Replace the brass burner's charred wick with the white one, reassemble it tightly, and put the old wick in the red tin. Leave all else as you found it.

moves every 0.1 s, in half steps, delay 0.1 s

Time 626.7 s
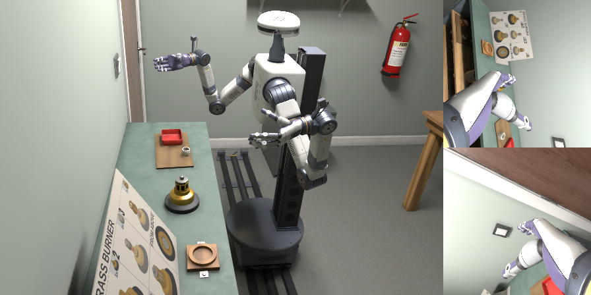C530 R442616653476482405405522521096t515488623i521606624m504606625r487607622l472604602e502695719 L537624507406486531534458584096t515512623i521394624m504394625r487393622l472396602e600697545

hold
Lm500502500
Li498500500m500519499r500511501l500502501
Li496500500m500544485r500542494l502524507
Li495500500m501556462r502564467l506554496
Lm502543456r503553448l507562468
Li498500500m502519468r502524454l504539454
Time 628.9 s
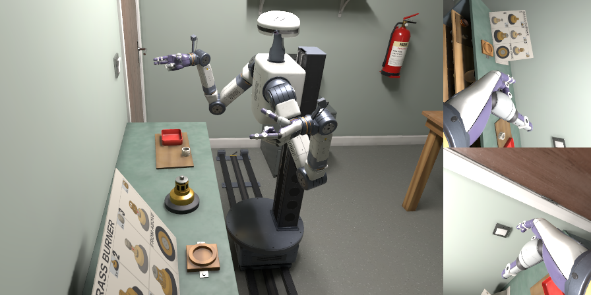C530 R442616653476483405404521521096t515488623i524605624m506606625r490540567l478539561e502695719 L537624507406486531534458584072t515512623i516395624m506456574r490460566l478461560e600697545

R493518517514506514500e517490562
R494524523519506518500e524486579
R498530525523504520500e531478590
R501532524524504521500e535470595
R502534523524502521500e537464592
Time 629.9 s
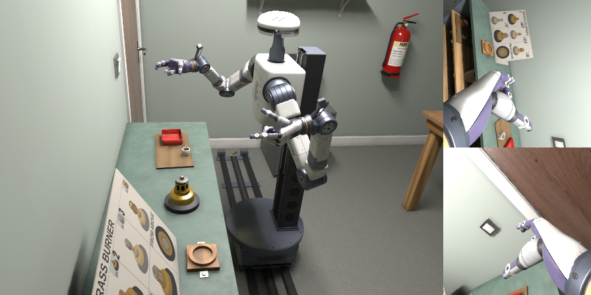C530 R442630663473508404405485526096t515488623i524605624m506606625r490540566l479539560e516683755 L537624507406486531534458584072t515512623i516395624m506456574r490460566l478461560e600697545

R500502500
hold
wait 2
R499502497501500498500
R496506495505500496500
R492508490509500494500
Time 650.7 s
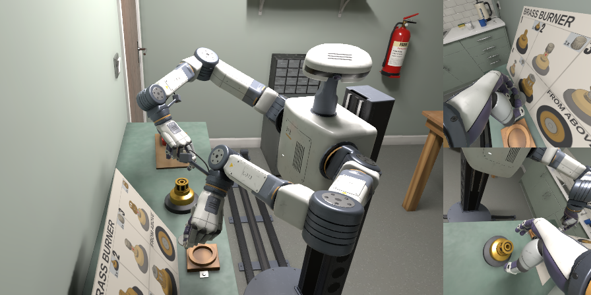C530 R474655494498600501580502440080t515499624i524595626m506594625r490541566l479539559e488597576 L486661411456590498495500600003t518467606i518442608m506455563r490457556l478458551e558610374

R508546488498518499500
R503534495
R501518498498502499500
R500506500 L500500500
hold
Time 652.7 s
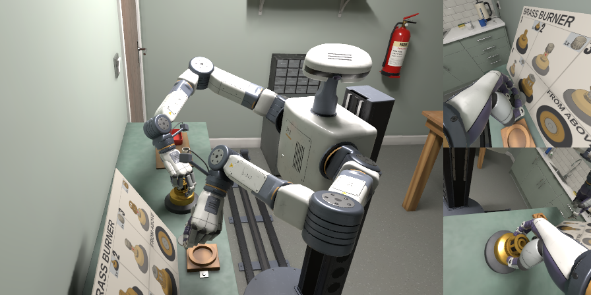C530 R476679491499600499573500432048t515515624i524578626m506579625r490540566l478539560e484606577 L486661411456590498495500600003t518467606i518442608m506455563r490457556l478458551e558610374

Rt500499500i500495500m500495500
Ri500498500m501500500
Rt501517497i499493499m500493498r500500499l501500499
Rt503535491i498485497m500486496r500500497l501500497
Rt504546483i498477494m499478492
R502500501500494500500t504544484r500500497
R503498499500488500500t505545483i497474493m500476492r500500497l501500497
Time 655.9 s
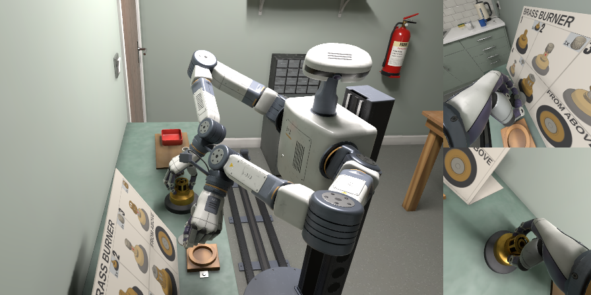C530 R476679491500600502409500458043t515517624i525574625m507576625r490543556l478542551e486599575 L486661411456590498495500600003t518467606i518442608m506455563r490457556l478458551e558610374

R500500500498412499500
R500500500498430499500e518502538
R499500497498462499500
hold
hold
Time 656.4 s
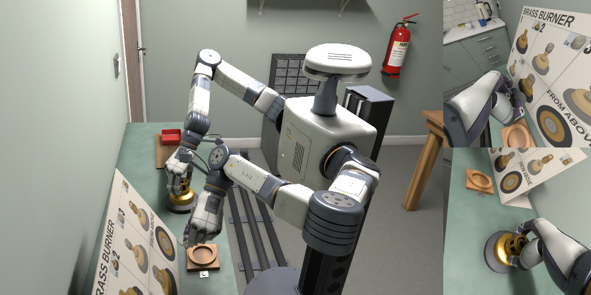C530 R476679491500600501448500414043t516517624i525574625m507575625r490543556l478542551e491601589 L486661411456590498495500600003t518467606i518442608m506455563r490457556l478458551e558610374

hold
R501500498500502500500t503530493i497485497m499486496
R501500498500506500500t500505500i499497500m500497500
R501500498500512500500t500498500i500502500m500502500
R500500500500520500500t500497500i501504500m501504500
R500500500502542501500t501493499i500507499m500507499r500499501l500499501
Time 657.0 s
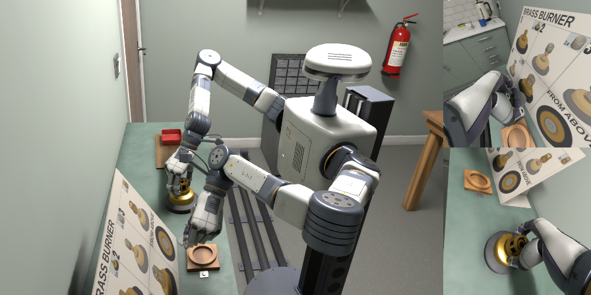C530 R476678490500600500445500417046t515514625i525575626m507576626r490543556l478542551e491601589 L486661410456590498495500600003t518467606i518442608m506455563r490457556l478458551e558610374

R498500499502566501500t501496500i499507500m500507500r500497503l500500503
R499500497500590500500t500499500i499502500m499502500r500498506l500499504e479484431
R498500499500606500500t499503500m500498500l501498506
R498500499502610501500m500497500r500500503l501498503
R498500499502612501500i499499500r500500502l500499502e486484385
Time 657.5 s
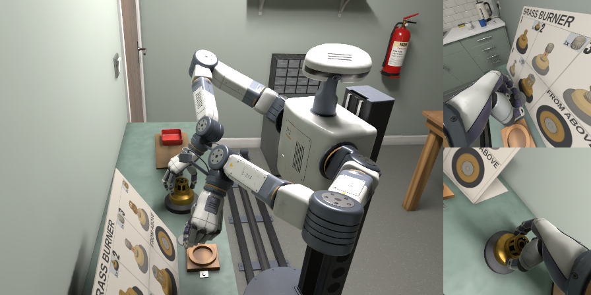C530 R475679490501600500403501477055t515511624i524581625m506581625r490540562l478540556e486598570 L486661411456590498495500600003t518467606i518442608m506455563r490457556l478458551e558610375

R497500501502614501500r500500502l500500502
R499500502502614501500t500501500r500500502
R501500503502614501500r500500502e496510416
R502500501503614499500r500500502e499510425
R500500500501612498500l501499501e507498435
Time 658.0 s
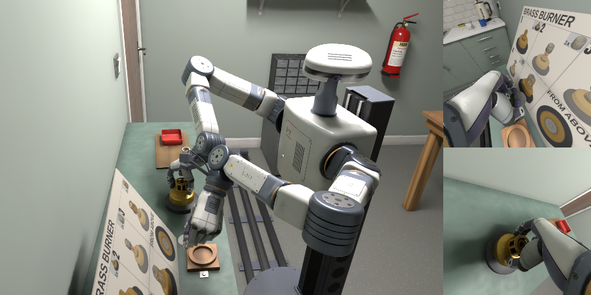C530 R475678491500600499424501565053t515513624i523581625m507580625r490540564l478540559e484599550 L486661410456590498495500600003t518467606i518442608m506455563r490457556l478458551e558610375

R499500502501612498500
R499498502500612500500e498516470
R501500503501610498500
R501500503500612500500
R501502503500612500500
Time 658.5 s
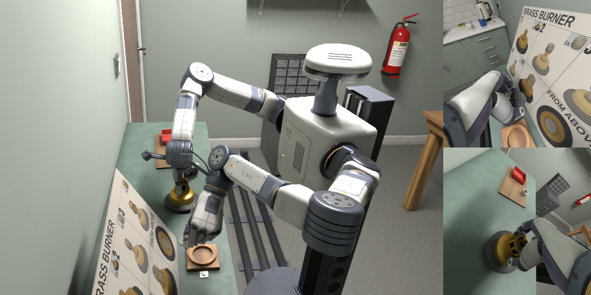C530 R475678491501600499526500596052t515513624i523581625m507580625r490540566l479539560e483603540 L486661410456590498495500600003t518467606i518442608m506455563r490457556l478458551e558610374

R502502501500612500500e491514532
R502500501500612500500
R501500503500612500500e491514568
R501500503498612499500
R502500501497612501500
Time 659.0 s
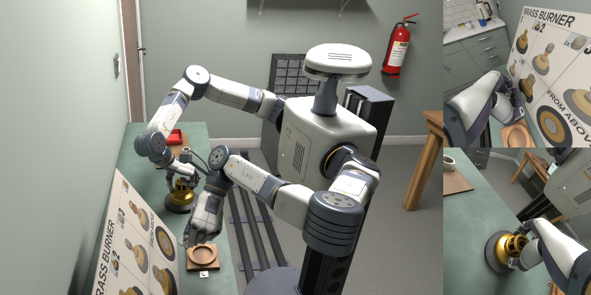C530 R475678491500600500593500536052t515513624i523581625m507580625r490540566l479539560e481606549 L486661410456590498495500600003t518467606i518442608m506455563r490457556l478458551e558610374

R500498500499612502500
R502500501499612502500e519478594
R502500501497604501500
R503498499497566501500
R502500501497524501500
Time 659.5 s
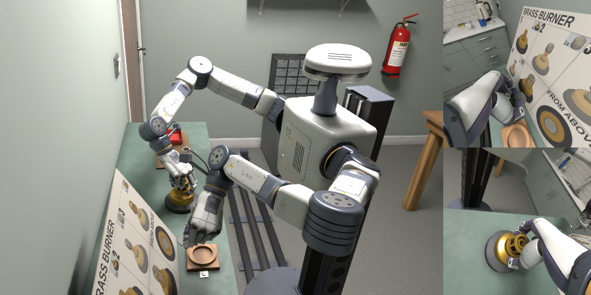C530 R475678491500600500580501440052t515513624i523581625m507580625r490540566l479539560e484603572 L486661411456590498495500600003t518467606i518442608m506455563r490457556l478458551e558610374

hold
R500502500500500500500
hold
hold
R500500500499498502500t500505500i500495500m500495500
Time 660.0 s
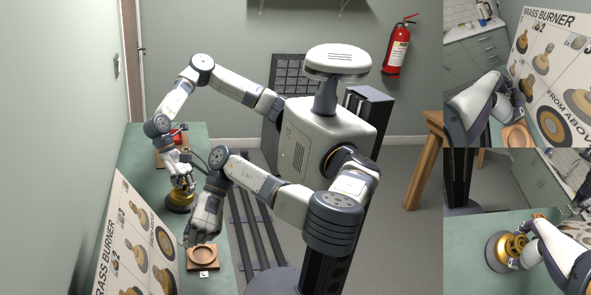C530 R476678491500600500572500431052t515513624i523581625m507580625r490540566l479539560e485602575 L486661411456590498495500600003t518467606i518442608m506455563r490457556l478458551e558610374

R500500500500494500500
R500500500500488500500i500495500m500495500
R500500500500480500500t500507499m500496499
R500500500500458500500t501525495i499488498m499488497r500500498l500500498
R499500502500434500500t503541487i498480495m499481493r500500497
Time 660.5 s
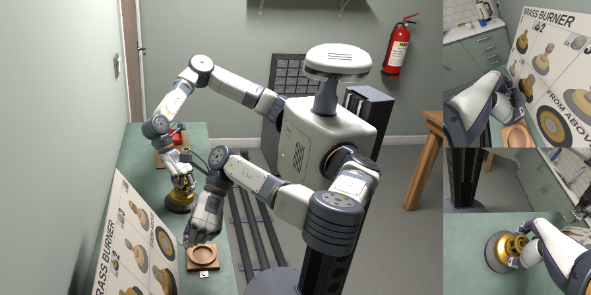C530 R476678491500600499580500440047t515516624i523577626m506577625r490540566l479539560e484603573 L486661410456590498495500600003t518467606i518442608m506455563r490457556l478458551e558610374

R498500499500412500500t504545484i498477494m499478492l501500497
R498500499502398501500t505545483i498476494m500476492r500500497e487510412
R498498499502388501500m500476492r500500497l501501497
R498500499500388500500
R500500500500388500500t504545482r500500497l500500498
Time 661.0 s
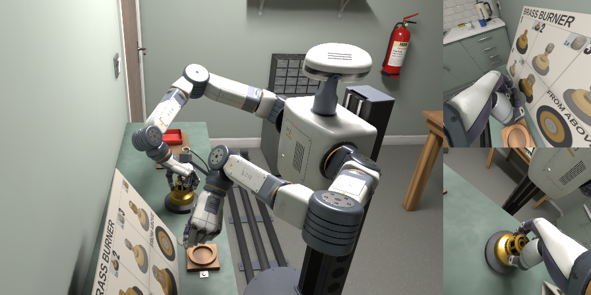C530 R475678491500600498594501535043t516518624i524576625m506577625r490540561l479540555e481607551 L486661410456590498495500600003t518467606i518442608m506455563r490457556l478458551e558610375

R500500500502390501500l500500498e509488439
R500500500502388501500r500501497l500500498
R500500500502388501500
R500498500502386501500l500501498
R500498500502388501500e511472495
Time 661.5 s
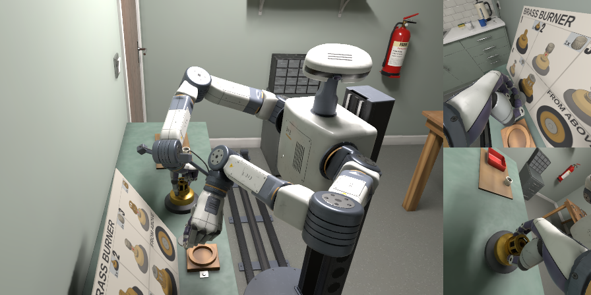C530 R475678491501600499519501598043t515517624i524575625m506576625r491541557l479540552e483604541 L486661410456590498495500600003t518467606i518442608m506455563r490457556l478458551e558610374

R500500500500388500500r499501499
R500498500500388500500
R500498500500388500500e506472542
R500500500500388500500r500501499l500501499
R500500500500388500500
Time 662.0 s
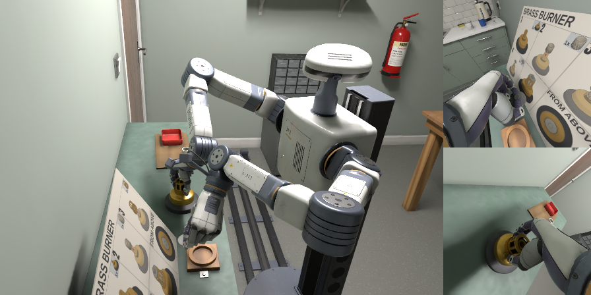C530 R475678490501600500432501573043t515517624i524575625m506576625r490542557l479541551e484598545 L486661410456590498495500600003t518467606i518442608m506455563r490457556l478458551e558610374

R499498502500388500500e507486584
R499498502500388500500
R499500502499388502500
R499500502497388501500e516516616
R501500503498390499500
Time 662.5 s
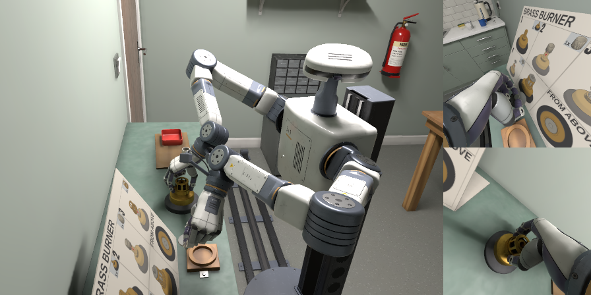C530 R476678490500600502402500479043t515517624i524575625m507576625r490542556l478542551e486597568 L487661410456590498495500600003t518467606i518442608m506455563r490457556l478458551e558610374

R499500502498402499500
R499500502498414499500e524504564
R499500502498428499500
R497500501498458499500
Re504496508
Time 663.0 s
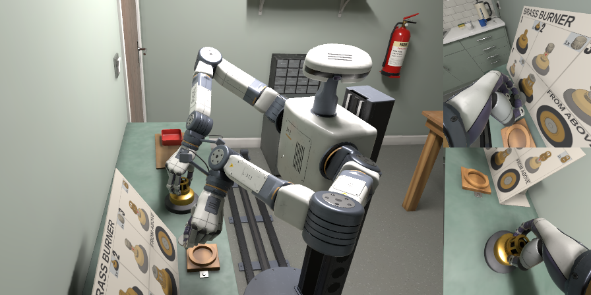C530 R476678491499600502447501415043t515517624i524575625m507576625r490542556l478542551e491599587 L486661410456590498495500600003t518467606i518442608m506455563r490457556l478458551e558611374

R497500501
hold
Rt502532491i498485496m499485495
R497500501498504499500t500508499i500496499m500496499
R497500501498508499500t500498500i500502500m500501500e496514507
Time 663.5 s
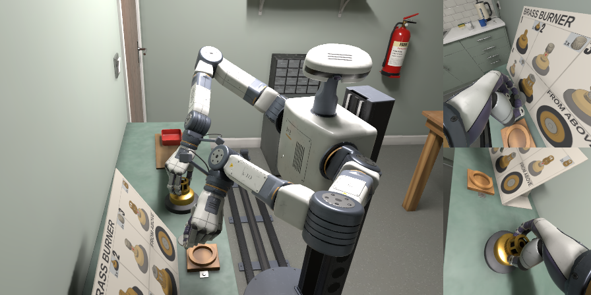C530 R476678491499600501448501414044t515517624i524575625m506576625r490542556l478542551e492598588 L486661410456590498495500600003t518467606i518442608m506455563r490457556l478458551e558610374

R497500501498512499500t500497500i500503500m500503500e494520506
R497500501500524500500t500493499i500507500m500506500r500500501l500500501
R500500500500548500500t500495500i499507500m500506500r500500503l500499503
R501500498500572500500t500498500i500502500m500502500r500499504l501497504
R499500497500592500500t500502500i500498500m500498500r500498507l500499504
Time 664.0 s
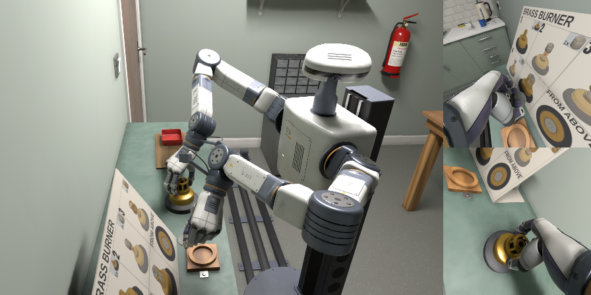C530 R476678491500600501422501437058t515510624i524583625m507583625r490542559l478540553e489600584 L486661411456590498495500600003t518467606i518442608m506455563r490457556l478458551e558610375

R499500497500606500500t500503500r500499504l500499502
R498500499500610500500r500500504l500500502e481480389
R498500499502612501500r500500502
R500500500502614501500t500501500r500500502l501500502e493490387
R502502501503612499500r500500502e501492397
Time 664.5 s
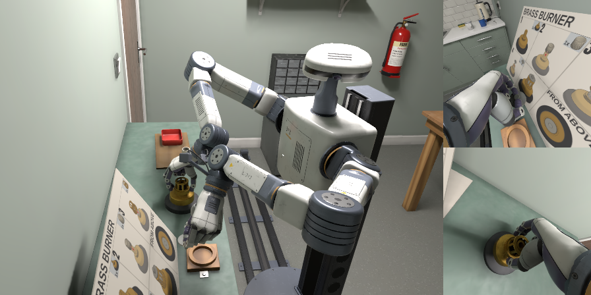C530 R475678491500600500405501532053t515512624i524580625m507580625r490541564l478539557e484597557 L486661410456590498495500600003t518467606i518442608m506455563r490457556l478458551e558610375

R500500500503612499500r500500502l500500502
R500500500501614498500l500500502
R502500501501612498500
R501502503501614498500e497520462
R501502503500612500500
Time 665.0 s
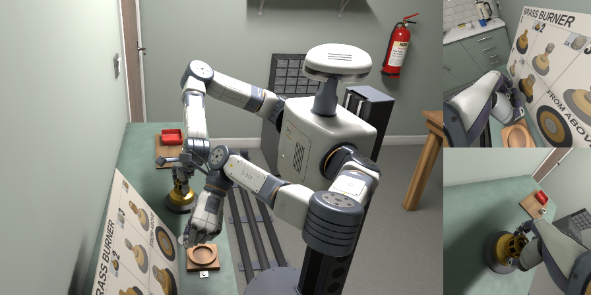C530 R475678491501600500469501595052t515513624i524580625m507580625r490541566l478539559e484600543 L486661410456590498495500600003t518467606i518442608m506455563r490457556l478458551e558610375

R500500500500612500500
R500500500500612500500
R499500502500612500500
R501502503500612500500e490516537
R501500503498610499500
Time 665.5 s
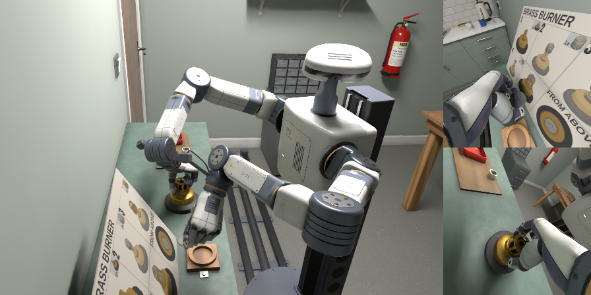C530 R475678491500600500574500567052t515513624i524580625m507580625r490541566l478539559e481607544 L486661410456590498495500600003t518467606i518442608m506455563r490457556l478458551e558610374

R502500501498610499500
R502500501499612502500
R502502501499614502500
R502500501497612501500
R502500501497612501500
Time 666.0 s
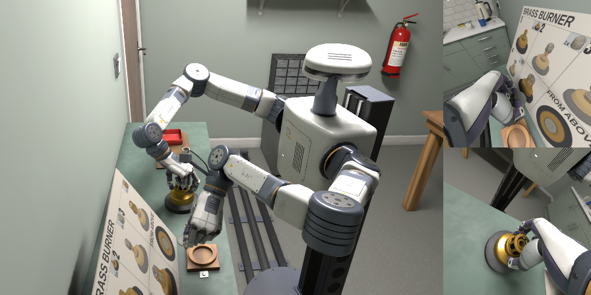C530 R475678491499600500596501470052t515513624i524580625m507580625r490541566l479539559e482607565 L486661410456590498495500600003t518467606i518442608m506455563r490457556l478458551e558610374

R502500501497598501500
R503498499497558501500
R501498498497518501500
R500500500500502500500
hold
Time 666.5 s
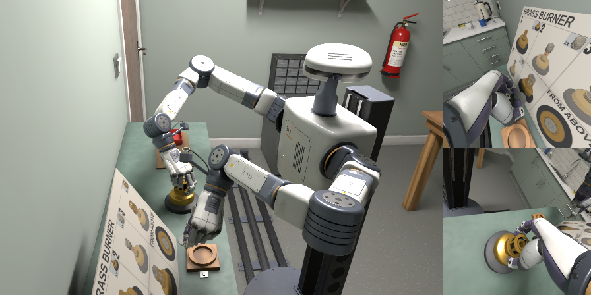C530 R476678491500600499572500431052t515513624i524580625m507580625r490541566l479539559e485604576 L486661411456590498495500600003t518467606i518442608m506455563r490457556l478458551e558610374

R500500500
Rt500505500i500495500m500495500
R500500500499496502500
R500500500500494500500t500505500i500495500m500495500
R500502500500488500500t500503500i499499500m500498499
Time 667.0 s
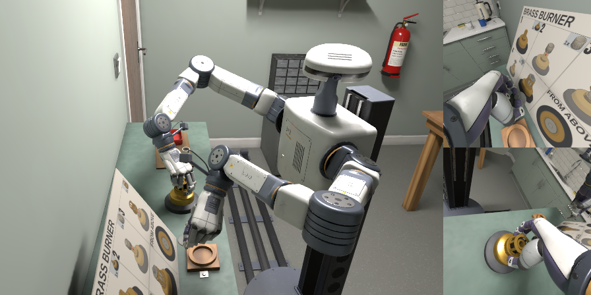C530 R476678491499600499574500432047t515515624i524577625m507578626r490541566l479539559e485604576 L486661410456590498495500600003t518467606i518442608m506455563r490457556l478458551e558610374

R500502500500476500500t501521496i499490498m499490497r500500498l500500499
R499500502500454500500t503538489i498482496m499482494r500500497l501500497
R499500502500430500500t504546483i498477494m499478492
R500500500500408500500t504544483m500477492r500500497e484510420
R500500500502394501500t504545483i497476494m500476492r500500497l500500498
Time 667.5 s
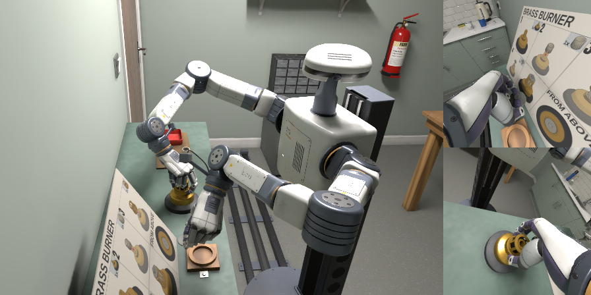C530 R475678491499600499597500477043t516518624i524576625m505577625r490541563l479539556e481608564 L486661411456590498495500600003t518467606i518442608m506455563r490457556l478458551e558610375

R500500500502388501500l500500498
R500500500501388498500r500500497l500501498
R500500500501386498500
R498500499502386501500t504546482r500500497l500501498e508488441
R498500499502388501500e517464449
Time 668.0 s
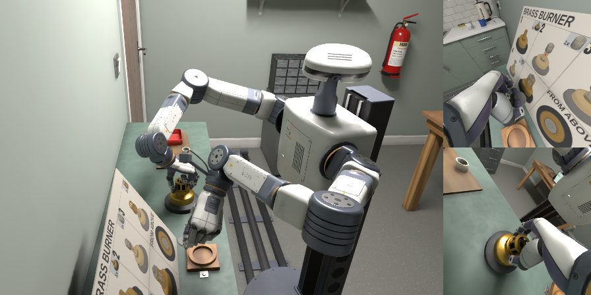C530 R475678491501600499576500565043t516518624i524575625m505576625r490541560l479540554e480609548 L486661410456590498495500600003t518467606i518442608m506455563r490457556l478458551e558610375

R500500500502388501500e519456460
R500500500502388501500t503545482r499501498l500501498
R500500500500386500500
R499500502500388500500e510470514
R499500502500390500500r500502499
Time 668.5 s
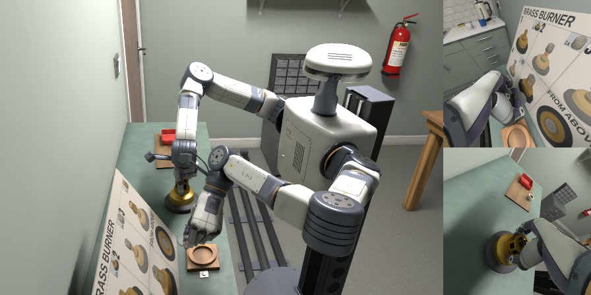C530 R475678491501600499473501596043t515517624i524575625m505576625r490541557l478542551e484599541 L486661410456590498495500600003t518467606i518442608m506455563r490457556l478458551e558610374

R500500500503388499500
R500500500501388498500
R499500502500388500500
R499500502499388502500
R499498502500388500500
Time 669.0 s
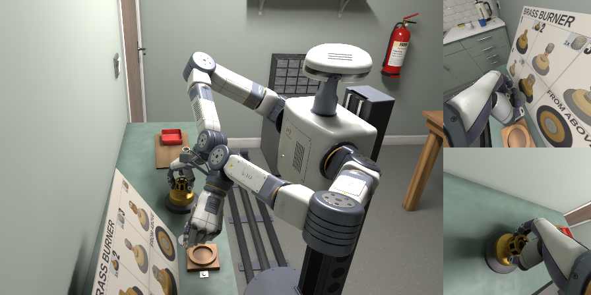C530 R475678490501600501403500526043t515517624i524575625m505576625r490543556l478542551e485595558 L487661410456590498495500600003t518467606i518442608m506455563r490457556l478458551e558610374

R499498502500388500500
R499498502498390499500
R499496502498392499500
R498496503498402499500e524520590
R498498503498412499500
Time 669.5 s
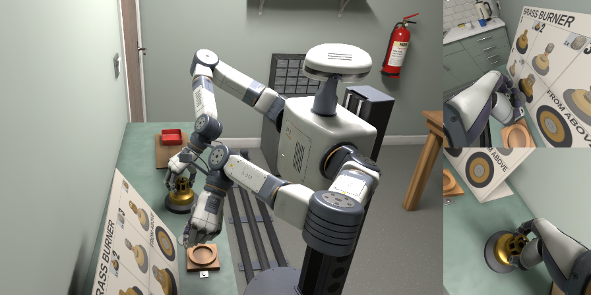C530 R476678490500600502420501440043t515518624i524575625m505576625r490543556l478542551e488599581 L486661411456590498495500600003t518467606i518442608m506455563r490457556l478458551e558610374

R499496502497436501500
R497496501496468499500
hold
hold
hold
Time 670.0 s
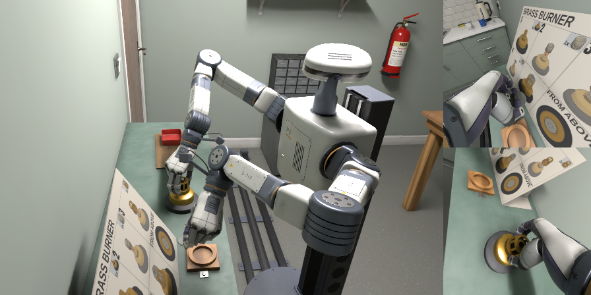C530 R476678491499600501449500414043t515518624i524575625m505576625r490543556l478542551e491602590 L486661410456590498495500600003t518467606i518442608m506455563r490457556l478458551e558610374

R497496501500504500500t500525494i499488498m501488497
R497496501500506500500t500501500i500500501m500499500
R497496501500512500500t500498500i500502500m500502500
R497498501500520500500t500496500i499504500m499504500e499490490
R498500499498542499500t500493499i499506499m500507499r500499502l500499501
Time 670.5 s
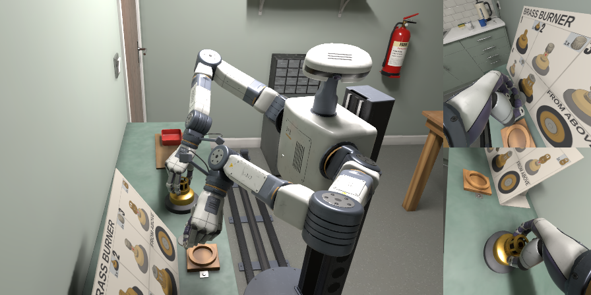C530 R476677491499600501442500419049t515514625i524578626m505578626r490543556l478542551e491601589 L486661411456590498495500600003t518467606i518442608m506455563r490457556l478458551e558610374

R498500499498566499500t500495500i499506500m501505500r500497503l501497503
R499500497500590500500t500499500i500502500m501500500r500498506l501498505e479482431
R499500497500606500500t500502500i500498500r500499504
R499500497502612501500t500503500r500500503l500500502e480474386
R500502500503614499500r500500502l500501503
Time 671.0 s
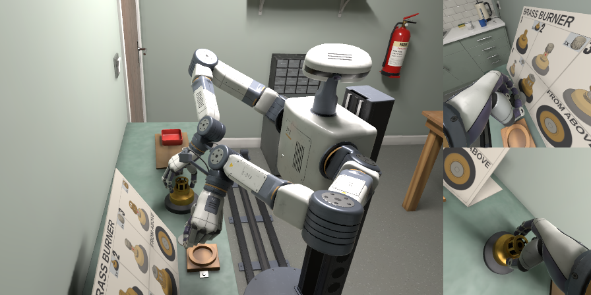C530 R475677491500600500401500487054t515512624i524581625m506581626r490541562l479539556e486597570 L486661411456590498495500600003t518467606i518442608m506455563r490457556l478458551e558610375

R499502502503612499500r500500502
R499502502500612500500t500501500r500500502l500500503e495500403
R500500500500614500500r500500502
R502502501503614499500r500500502
R502502501502612497500t500502500r500500502e504504436
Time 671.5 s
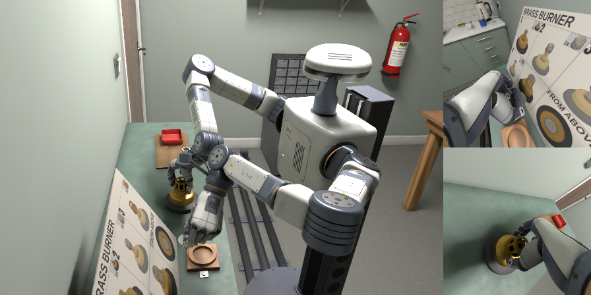C530 R475677491500600499438500579053t515512624i523580625m506581626r490540565l478539559e484598546 L486661410456590498495500600003t518467606i518442608m506455563r490457556l478458551e558610375

R502502501501614498500t500501500e508498448
R500500500500612500500
R502502501501612498500
R499502502501612498500
R501502503500610500500e491518518
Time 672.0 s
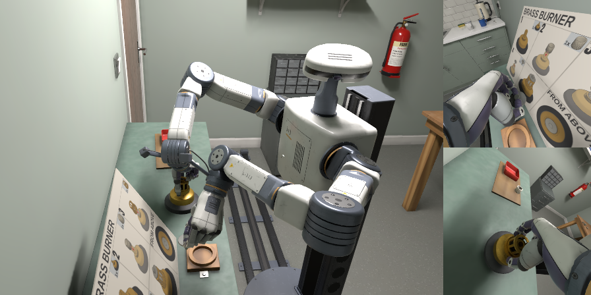C530 R475677491500600500527500596052t515513624i523580625m506581626r490540566l478539559e484600539 L486661410456590498495500600003t518467606i518442608m506455563r490457556l478458551e558610374

R501500503499612502500
R502500501499612502500
R502502501498612499500
R501502503498612499500
R501500503497612501500
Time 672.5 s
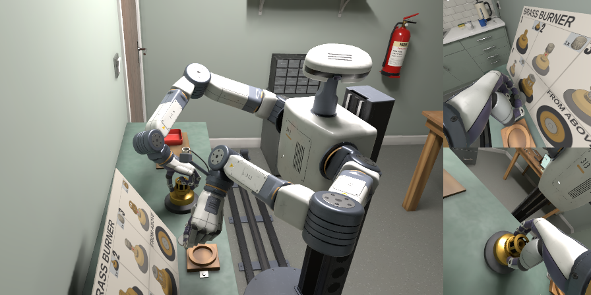C530 R475678491500600500599500516052t515513624i523580625m506581626r490540566l478539559e481605553 L486661410456590498495500600003t518467606i518442608m506455563r490457556l478458551e558610374

R502498501499612502500
R503498499499612502500
R503500499497604501500
R500500500497568501500
R500500500497524501500
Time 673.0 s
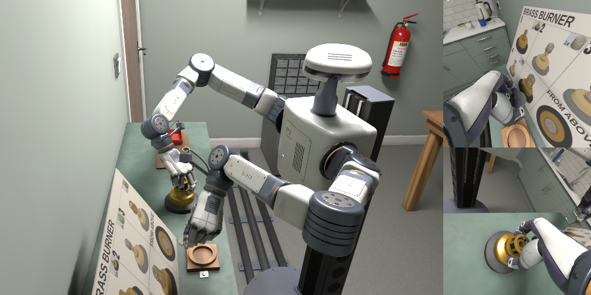C530 R476678491500600500575500434052t515513624i523580625m506581626r490540566l478539559e485601572 L486661411456590498495500600003t518467606i518442608m506455563r490457556l478458551e558610374

hold
hold
R502500501500498500500t500505500i500495500m500495500
R502500501500494500500
R500500500500488500500i500495500m500495500
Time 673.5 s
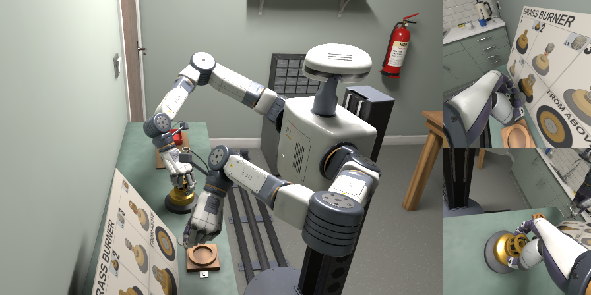C530 R476678491500600500573500432049t515515624i524578625m506579626r490540566l478539559e486601574 L486661410456590498495500600003t518467606i518442608m506455563r490457556l478458551e558610374

R500500500500480500500t500507500m500496499
R500500500500458500500t502525495i499488498m500488497r500500498l501500498
R499500502500434500500t503542486i498480495m500481493r500500497
R498500499500412500500t504546483i498477494m500478492l501501497
R498500499500396500500t504546482i498475493m499476491r500500497
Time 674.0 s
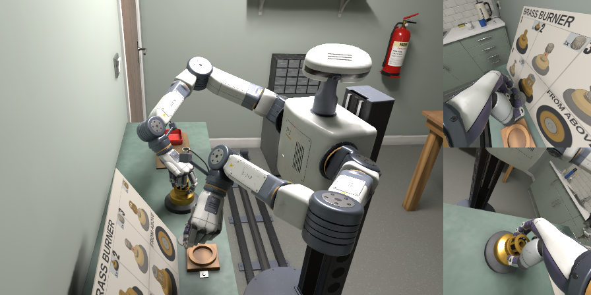C530 R475678491500600499593500465044t515518624i524576625m506577625r490540564l479539557e483604568 L486661411456590498495500600003t518467606i518442608m506455563r490457556l478458551e558610375

R498500499500388500500r500500497l500500498
R500500500502388501500l500500498
R501500498502388501500r500500497l500500498e504496426
R501498498502388501500
R501498498502388501500r500501497l500501498
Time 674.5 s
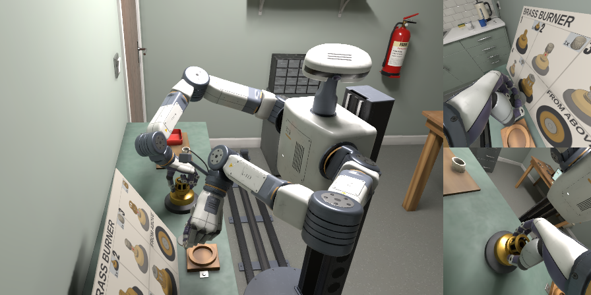C530 R475678491500600499579501561043t516518625i525575625m504576625r490540560l479540554e481607547 L486661410456590498495500600003t518467606i518442608m506455563r490457556l478458551e558610375

R501500498500388500500e511482466
R501498498500388500500
R501498498502388501500t503545482r500501498l500501498
R500498500502388501500e509472508
R500498500502386501500
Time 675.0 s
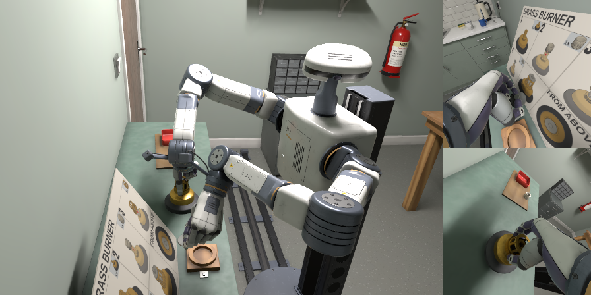C530 R475678490501600500477501597042t516518625i525575625m504576625r490542557l478542551e484601541 L486661410456590498495500600003t518467606i518442608m506455563r490457556l478458551e558610374

R502498501500388500500t502545482r499501499
R502500501500388500500
R499498502499386502500e507478569
R501498503499388502500
R501498503500388500500
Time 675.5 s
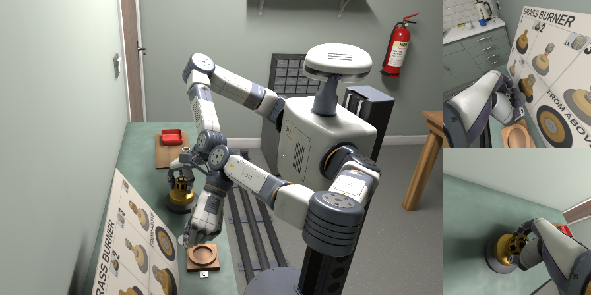C530 R475678490501600501408501540042t515518625i525574625m504576625r490542556l478542551e485596552 L486661410456590498495500600003t518467606i518442608m506455563r490457556l478458551e558610374

R499500502500388500500
R499500502498388499500e516514616
R498498503497388501500
R498500503497400501500
R499500502498412499500e524502564
